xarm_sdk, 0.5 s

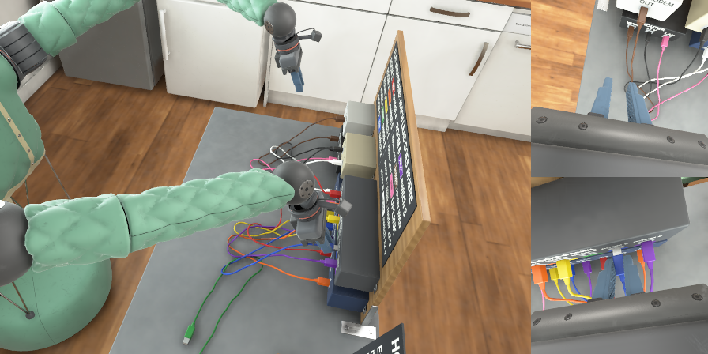R 1043 -86 140, 49 3 -87, 5 -100 0, 14. L 887 416 213, 39 2 -92, 6 -100 0, 22. Camera 960 -644 902, -9 68 -72, 97 22 8
right.set_servo_cartesian([1042.7, -86.4, 139.6, -179.8, -29.6, 2.9])
right.set_gripper_position(108)
left.set_servo_cartesian([887.3, 415.8, 213.3, 179.9, -23.0, 3.4])
left.set_gripper_position(170)

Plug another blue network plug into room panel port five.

right.set_servo_cartesian([1054.9, -86.5, 140.5, -179.8, -29.7, 3.0])
right.set_gripper_position(0)
left.set_servo_cartesian([886.7, 415.6, 213.8, 179.9, -23.1, 3.3])
